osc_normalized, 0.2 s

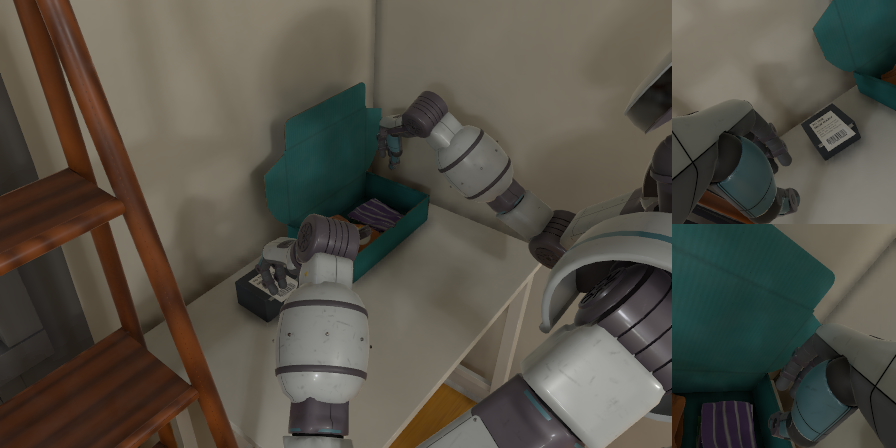R 817 -329 240, 17 -11 -98, 83 -52 20, 30, tips 21 33 153, 30 84 155, 6 83 154. L 656 214 223, 11 -1 -99, -99 3 -11, 31, tips 22 -33 153, 30 -84 155, 5 -84 154. Base. Camera 7 775 999, 55 -60 -58, -74 -67 -1

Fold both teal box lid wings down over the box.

[0.047, -0.109, 0.097, -0.003, -0.013, 0.073, 0.48, 0.000, 0.000, 0.000, 0.000, 0.000, 0.000, 0.000, 0.000, 0.000, 0.144, -0.116, 0.089, -0.004, -0.028, 0.036, 0.48, 0.000, 0.000, 0.000, 0.000, 0.000, 0.000, 0.000, 0.000, 0.000, 0.000, 0.000, 0.000]
